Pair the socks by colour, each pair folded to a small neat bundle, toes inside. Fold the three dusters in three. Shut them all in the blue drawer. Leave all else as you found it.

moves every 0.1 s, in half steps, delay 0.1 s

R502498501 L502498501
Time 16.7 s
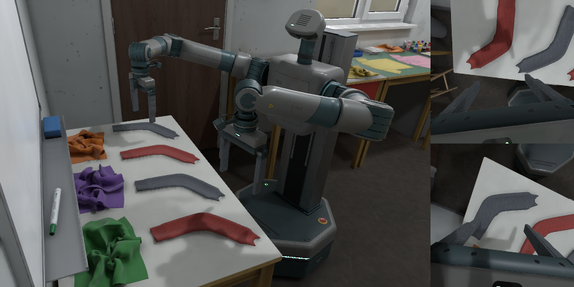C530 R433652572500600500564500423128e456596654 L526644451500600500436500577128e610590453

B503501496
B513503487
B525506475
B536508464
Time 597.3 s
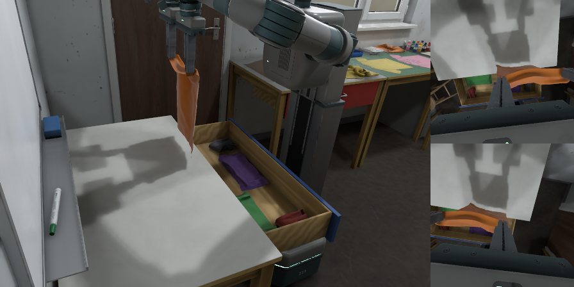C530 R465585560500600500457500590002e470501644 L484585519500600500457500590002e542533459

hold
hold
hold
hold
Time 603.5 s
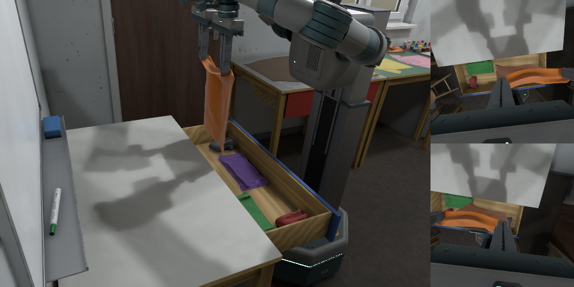C530 R494585563500600500457500590002e499501647 L513585522500600500457500590002e570533462

hold
hold
hold
hold
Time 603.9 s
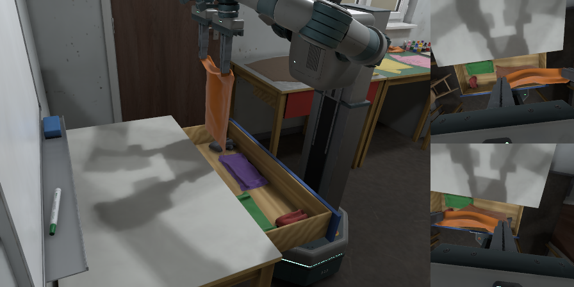C530 R494585563500600500457500590002e499501647 L513585522500600500457500590002e570533462

hold
hold
R514502504 L514502504
R527508508 L527508508
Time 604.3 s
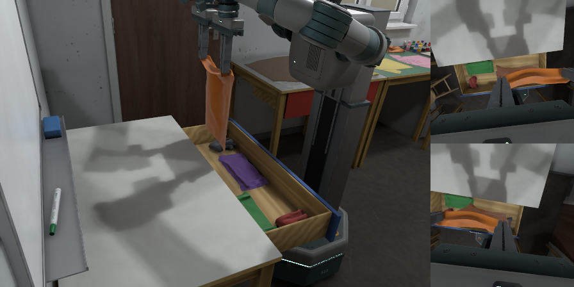C530 R494585563500600500457500590002e499501647 L513585522500600500457500590002e571533462

R545512511 L545512511
R559516515 L559516515
R566518518 L568520519
R572522521 L574522522
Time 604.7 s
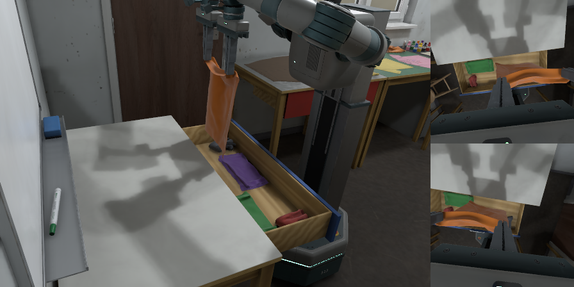C530 R501587564500600500457500590002e500499648 L520587524500600500457500590002e573534459

R571526523 L573526523
R570532524 L570532524
R568542528501498498500e503496497 L567542525
R568552530e501500494 L567552527
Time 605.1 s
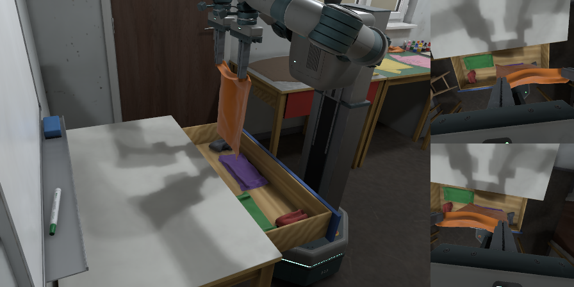C530 R512591568499600500457500590002e501498649 L531591528500600500457500590002e576536457

R565566531 L565566531
R563578530 L563576530
R556582527 L556582527
R545580522 L545580522
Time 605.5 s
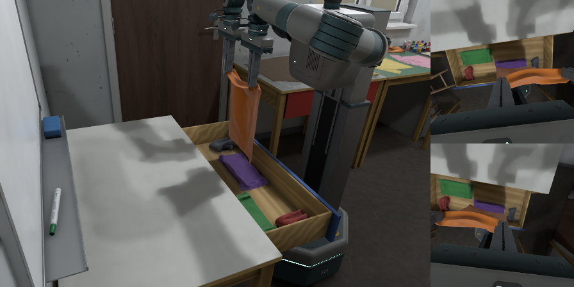C530 R521602572500600500457500590002e501499646 L541602532500600500457500590002e575541455

R532572516 L532572516
R521562512 L522562510500500500500e492538499
R515554506 L515554506e495530498
R509546504 L507546505
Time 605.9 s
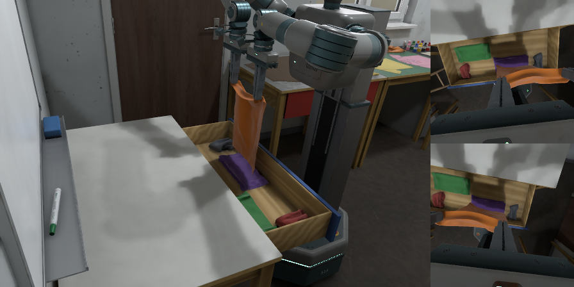C530 R526614575500600500457500590002e498503641 L545614534500600500457500590002e574547455

R500538500 L500538500
R489530495 L491530496
R476524489 L478524490
R469522486 L469522486
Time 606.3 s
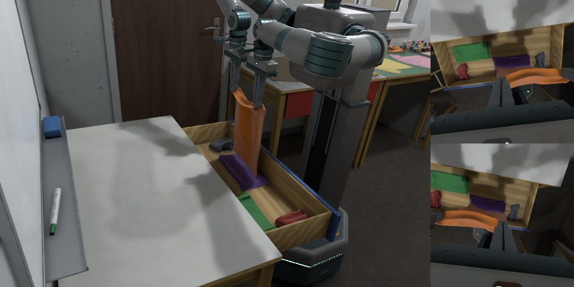C530 R526620575500600500457500590002e496506639 L545620534500600500457500590002e573550455

R463520484e489522491 L462520483
R458518481 L458518481
R456518481 L457518479
R452518479 L455518478
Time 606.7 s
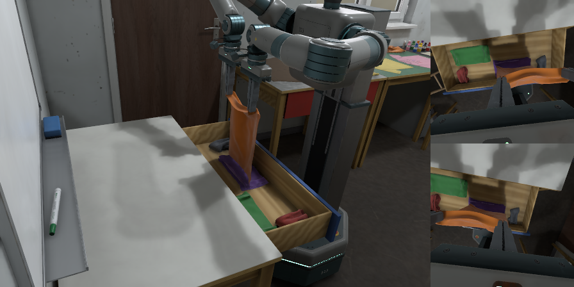C530 R520624572500600500457500590002e494509638 L539624531500600500457500590002e573553454

R451520478 L451520476
R447520477 L448522475
R444526473 L443526475
R440530471 L440530473
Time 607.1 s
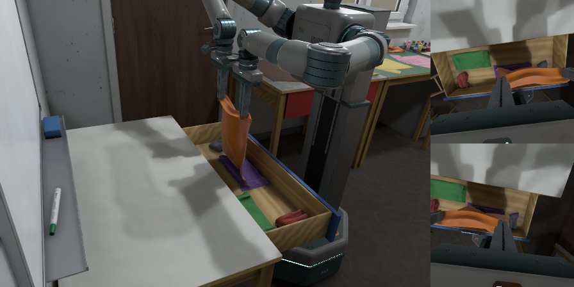C530 R511627568501600500457500590002e492514637 L531627527501600500457500590002e573557454

R439538471 L438536473
R435542469 L435542469
R434546471e483548473 L435544469
R434546471 L435546469
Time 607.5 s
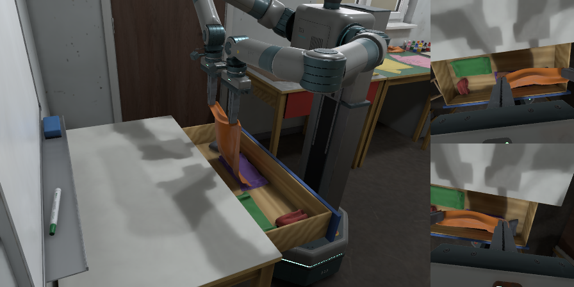C530 R501633563501600500457500590002e489522634 L521633523501600500457500590002e571561456

R432546470 L433546468e483524514
R433546468 L431548467
R431548467 L431548467
R433548468 L433546468
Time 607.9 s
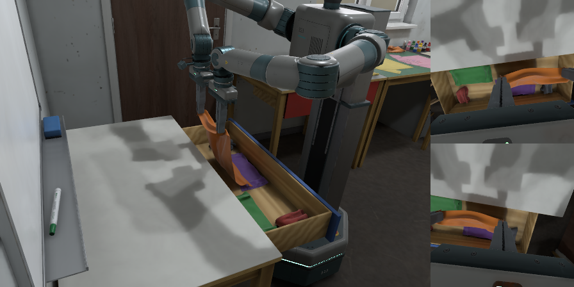C530 R491641558501600501457500590002e487529629 L510641517501600500457500590002e568565458

R442540472 L442540472
R452532479 L453532477
R471518487 L471520487
hold
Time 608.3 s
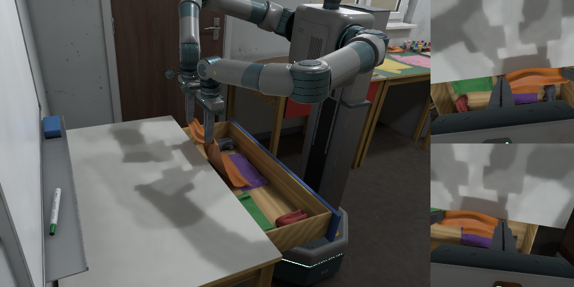C530 R481648553501600500457500590002e485536626 L500648513501600500457500590002e566569460

hold
hold
hold
hold
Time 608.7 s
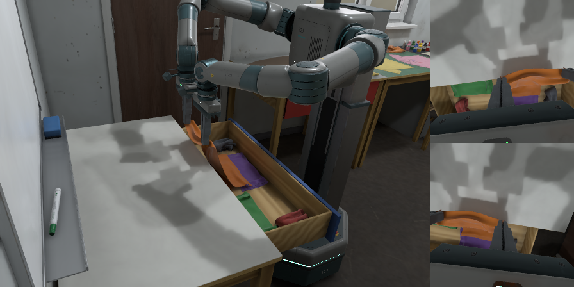C530 R480648553500600500457500590002e485537626 L499648512500600500457500590002e566569461

hold
R491502496 L493500497
R480504491 L482502492
R467508485 L467506485
R458510481 L458510481
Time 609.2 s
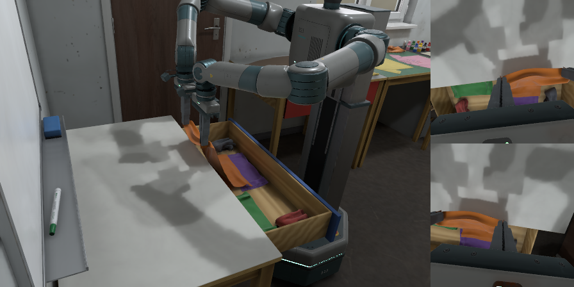C530 R477649551500600500457500590002e485538625 L497649511500600500457500590002e565570461

R454512480 L452512479
R452510479 L452510479
R454508480 L453506477e479506523
R457506479 L455504478e475504526
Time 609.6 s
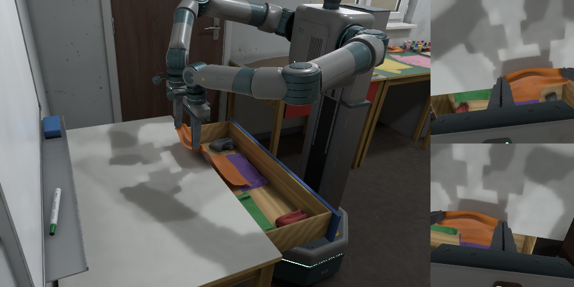C530 R470651548501600500457500590002e485543622 L489651508501600500457500590002e562571465

R457504479 L457504479e475500526
R461502480 L459502480
R463502484 L465502485499500502500
R471500487 L473500488
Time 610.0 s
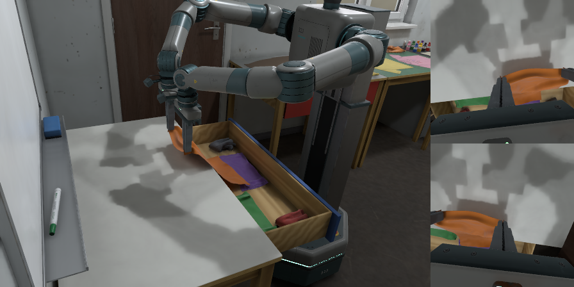C530 R463652544501600500457500590002e485547618 L482652504500600500457500590002e558571468

L484498493
L493498497
R500498500
hold
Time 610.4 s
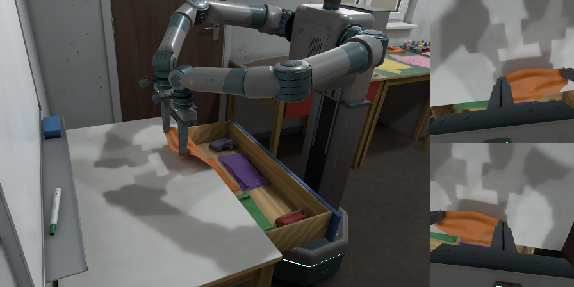C530 R461652543500600500457500590002e485548617 L480652503500600500457500590002e557571469

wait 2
R514498508 L516498507
R530500516 L530500516
R549500524e498482514 L549500524
R561502529e499474522 L561502529
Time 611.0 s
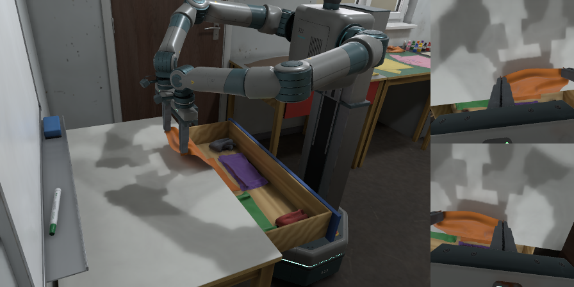C530 R463652545500600500457500590002e485546619 L482652504500600500457500590002e559571467

R567502532e499474522 L568502530
R569506533e495492526 L569506533
R565510531e492510529 L563510530
R558516528e491518526 L558516528
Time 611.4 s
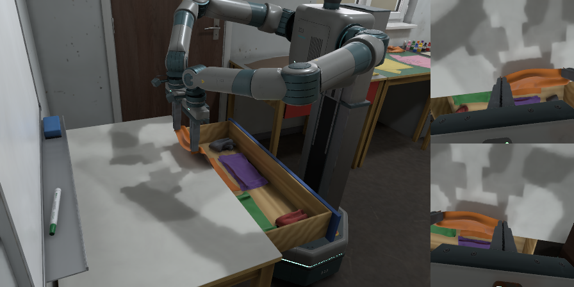C530 R473653549500600500457500590002e484543623 L492653509499600500457500590002e564572463

R552524525 L552526525
R549534524 L550534524
R549542522 L549542524
R547546523e493538506 L548546521
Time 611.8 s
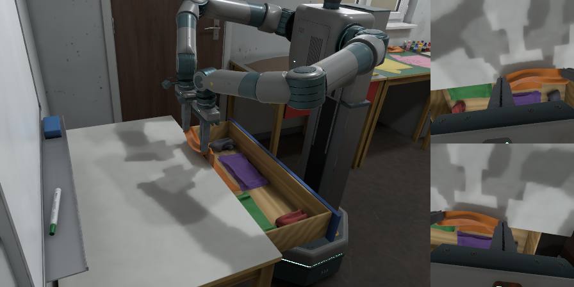C530 R481657553500600500457500590002e483545626 L500657513500600500457500590002e566574461

R547548523e491546516 L548546521
R547546523e491548516 L547548523
R549548524 L549548524
R549548524 L549550524
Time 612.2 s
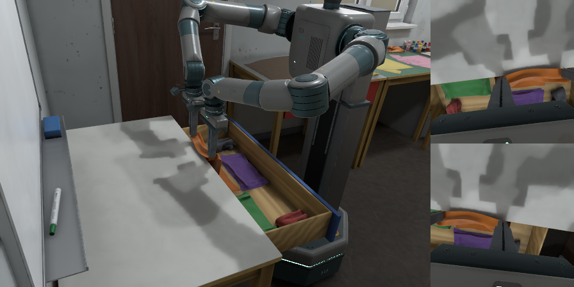C530 R488665557500600500457500590002e482551628 L508665516500600500457500590002e568579460

R550552524 L550552524
R550550524e496546505 L549550524
R550544524e495556511 L550544524
R550536524e495550517 L550534524
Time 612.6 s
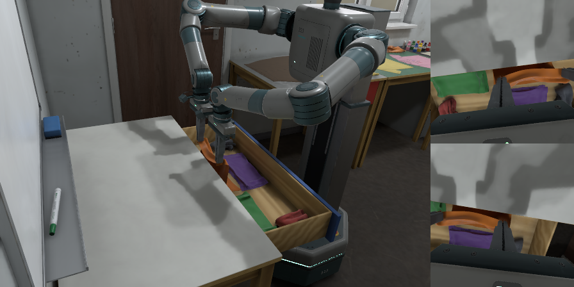C530 R496673560500600500456500590002e481558629 L515674520500600500457500590002e570585459

R552522525 L552522525
R554512526 L556512527e509510495
R553506523 L553506523
R548502521 L546502520
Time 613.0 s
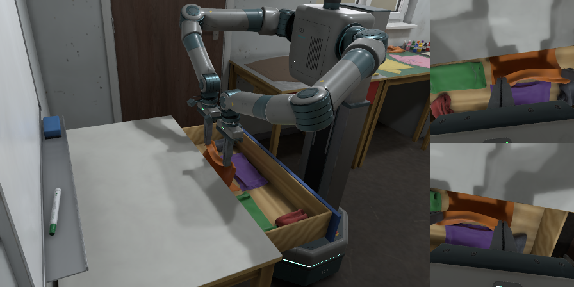C530 R504677564500600500457500590002e481562630 L523677524499600500457500590002e572587458

R533500515 L530500516
R517500510 L517500510501500498500
hold
L504498502
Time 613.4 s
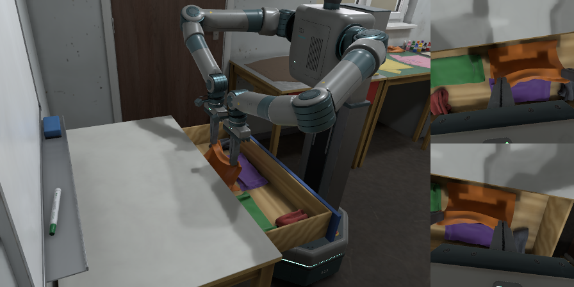C530 R509678566500600500457500590002e481562631 L528678526500600500457500590002e573588458

R502498501
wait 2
R504508502 L504508502
R505518502 L505518502
R502530501499500502500 L502530501498500504500
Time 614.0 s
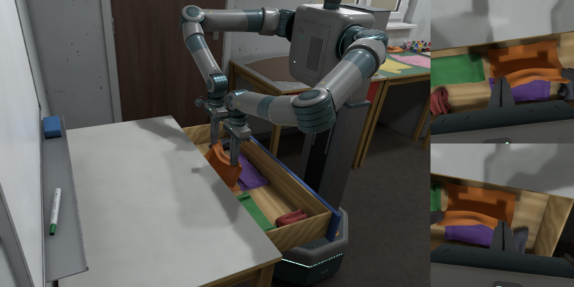C530 R509678567500600500457500590002e481563631 L528678526500600500457500590002e573588458

R495534498498500505500 L495534498498500505500
R487538494497500507500e502542501 L487538494497500507500
R480538491496500509500e501550507 L480538491496500509500
R476536489495502511500e501548507 L476536489495500511500
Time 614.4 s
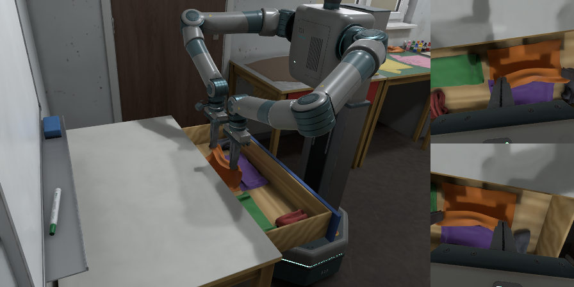C530 R508684566498600499456500590002e481569630 L527684526498600499457500590002e573592459

R473534488495502511500 L474534489495500511500
R473528488493500510500 L471528487495500511500
R472526485493500510500 L471526487495500511500
R471526487495500511500 L471526487495502511500
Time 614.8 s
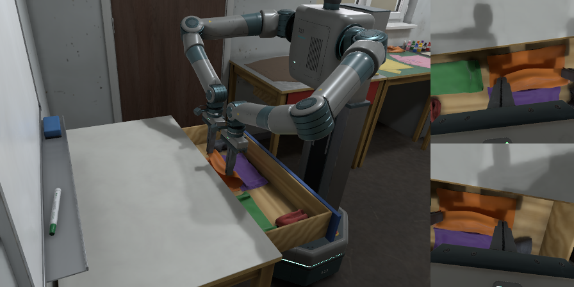C530 R503690564493600497457500590002e481574631 L523690524492600497457500590002e573595460

R471526487495500511500 L471526487495502511500e495510511
R469526486495500511500 L469526486496500509500
R469526486495500511500 L469526486495500511500
R469528486496500509500 L470528484496500509500
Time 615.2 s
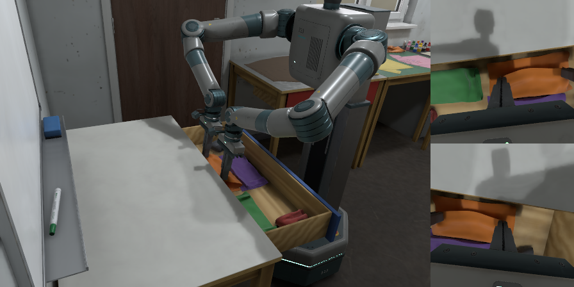C530 R498694561487599494457500590002e482578630 L518694521487599494457500590002e573597461

R469526486496500509500 L469526486495500511500
R473522488496500509500 L473522488
R478518490 L480518491497500507500
L487510494
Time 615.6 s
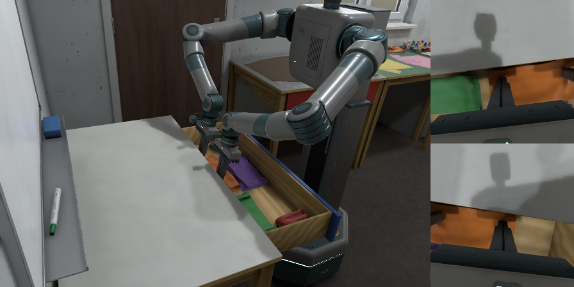C530 R494698559482598492457500590002e483581629 L513698519483598492457500590002e573599463

L495504498
hold
hold
hold
hold
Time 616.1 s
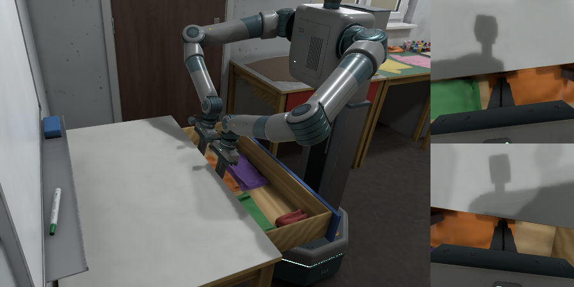C530 R492699559481598492457500590002e483582629 L512700518481598491457500590002e573600463

R500502500 L500502500
R498506499 L498504499
R498508499 L498506499
R498508499 L498506499
R498504499 L498504499
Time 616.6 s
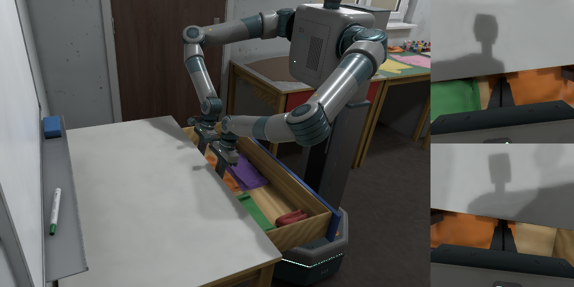C530 R492701558481598492457500590002e483583628 L511701518481598491457500590002e573601463

hold
hold
hold
R501500503499500502510 L503500499500500500510
R499500506499500502511 L503500497500500500511
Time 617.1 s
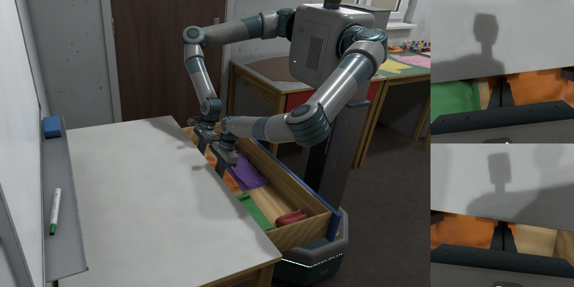C530 R492701558481598492457500590002e483583628 L511701518481598491457500590002e573601463

R498500510 L505500493
R495498511500500500507e498508519 L506498492500500500507
R494498513e498508519 L507498490
R494498513500500500507e498508519 L507498488500500500507
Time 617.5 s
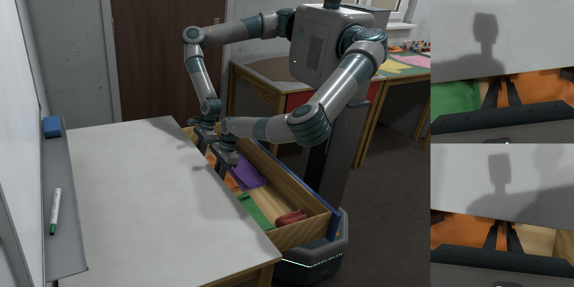C530 R491701559481598491457500590020e483584630 L511701517481598491457499590020e574601462

R496498514e498502514 L507498488
R497500512500500500507e499500508 L507500488498500499507
R498500510 L506500492
R497500507 L505500493
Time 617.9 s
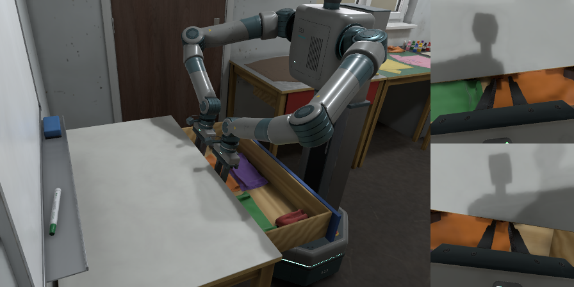C530 R490701561481598491457500590034e483584632 L512701515481598491457500590034e575600461

R499498506
hold
R501498503
hold
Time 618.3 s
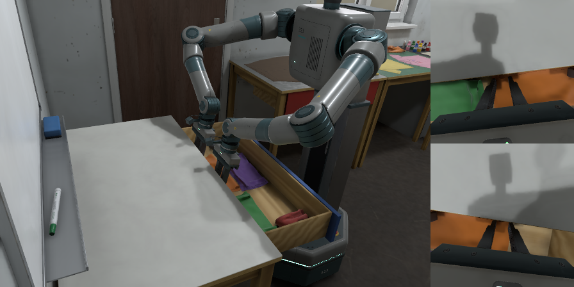C530 R490701562481598491457500590034e483584633 L513701514481598491457500590034e575600461

hold
R502494501 L503494499500500500503
R503488503 L503488499500500500503
R503478503 L504478500
R505472504 L505472502499500502497
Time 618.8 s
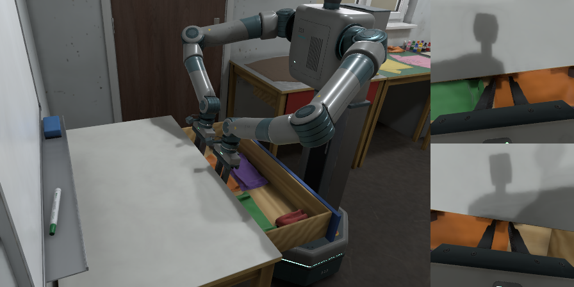C530 R490700562481598491457500590034e482583633 L513700514482598491457500590037e575600461

R505466504 L507464503e500478491
R508458506 L509458504e499472488
R514440508 L515440505501500498500
R522422514501500498500e491444516 L525422509
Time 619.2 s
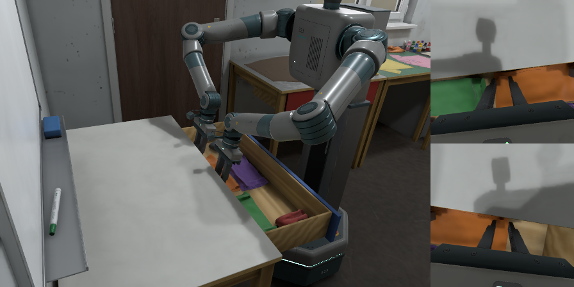C530 R491694563481598491457500590034e481579635 L514694514481598491457500590034e575596459

R531398520502500496500e489426524 L535396511502500496500
R538382523502500496500e491414526 L542382514502500496503
R538386523502500495500e493420525 L542386514502500495500
R533402519e496432520 L536404512e504458486
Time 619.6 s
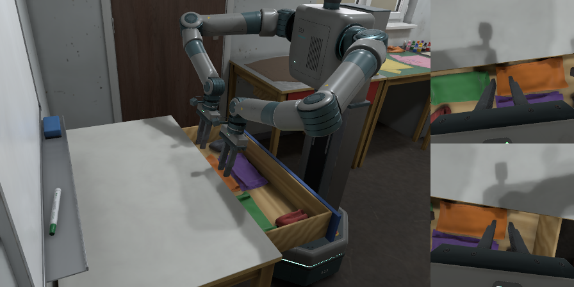C530 R496677566483598491457500590034e480567639 L520677516482598492457500590037e577586455

R522436514 L525436509e503464488
hold
hold
hold
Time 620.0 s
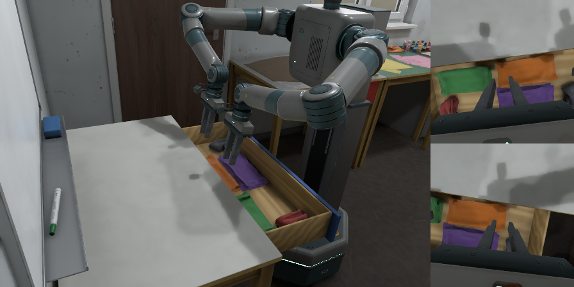C530 R498669568484598492457500590034e480561641 L522669517484598492457500590037e577582453

hold
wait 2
R523494503501500498496 L509492495
R546492505501500498491 L516486488500500500503
R576488505502500496500 L525476478
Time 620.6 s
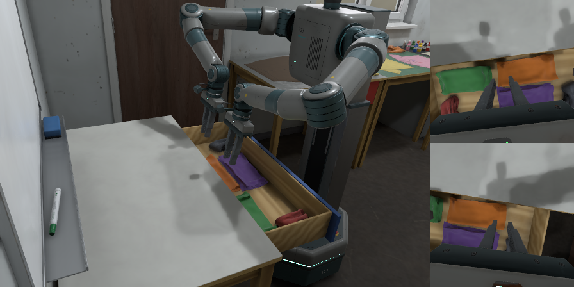C530 R501669568485599493457500590025e480561640 L523668517484598492457500590040e578581452

R596486505502500495495 L531470470
R611484505502500495500e506504452 L535466465
R619484507503500493495 L539464461
R625486505503500493500 L542462460
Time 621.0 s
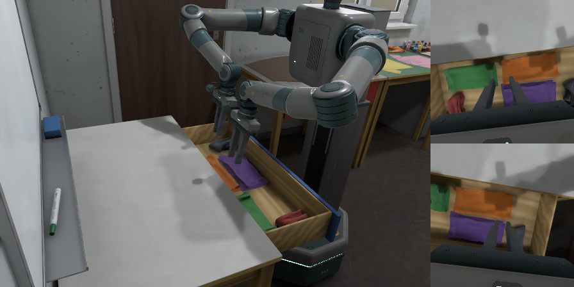C530 R517667569487599494457500590015e480562634 L528664511484598492457500590040e585578448

R624490502503500493497e511520431 L543462458
R619494498503500493500e517526422 L541464457
R615498492505500493497e517526416 L540466454500500500504
R613498487506500492500e524530412 L539468452
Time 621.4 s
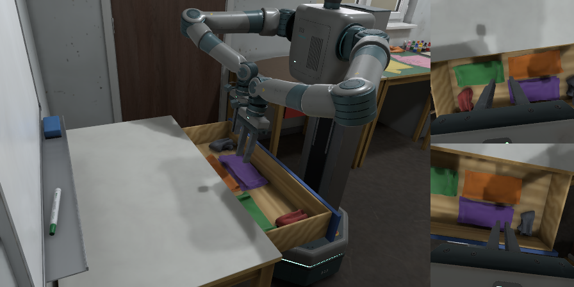C530 R536665568491599496457500590009e483565622 L535658504484598493457500590044e594573442

R613500482504500491500e529532410 L540468450
R614502478504500491500e535536406 L541466448
R613502476504500491500e539536406 L540466448498500499506
R612504473504500491500e544536406 L542466444
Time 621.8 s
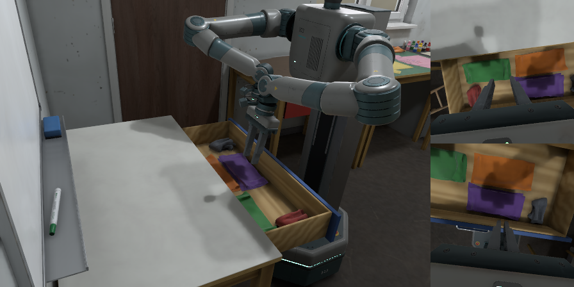C530 R554666565495600498457500590009e488571607 L541653496484598493457499590050e605570437

R606504473503500493492 L543466442
R604506474502500495500 L544468441
R599510474501500494500 L547468438501500498505
R594526476 L550466430e599478483
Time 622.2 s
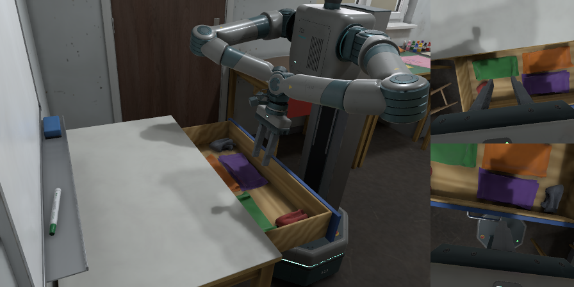C530 R570667560499600500457499590000e496577592 L548648486484598492457500590055e619566434

R588544478 L555464424500500500505e609476487
R579566480 L555464424
R565580481e558572453 L553468429
R547586483e545578476 L541474446
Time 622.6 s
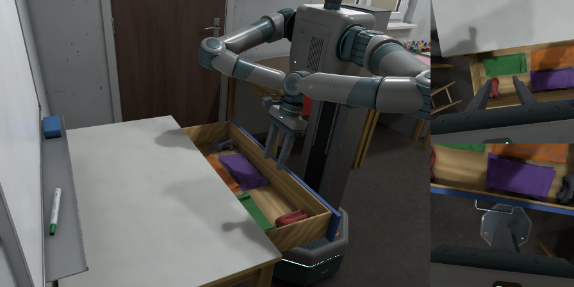C530 R583676557500600500457500590000e505588582 L556643474484598493457499590060e637563432

R527584483e531590505 L530482461
R512578488e522588519 L519488476
R504572491 L513490481
R493562490 L510492487
